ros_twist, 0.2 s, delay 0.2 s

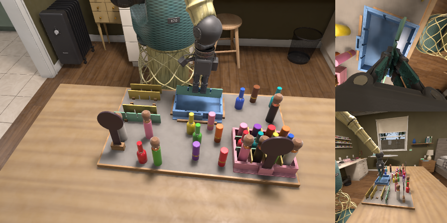R 640 28 94, -2 -5 -100, -97 26 0, 3. Camera 1295 -151 679, -69 6 -72, 13 99 -5

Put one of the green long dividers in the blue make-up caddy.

twist: {linear: {x: -0.003, y: -0.010, z: -0.031}, angular: {x: 0.14, y: -0.05, z: 0.00}}
gripper: {position: 0.000}
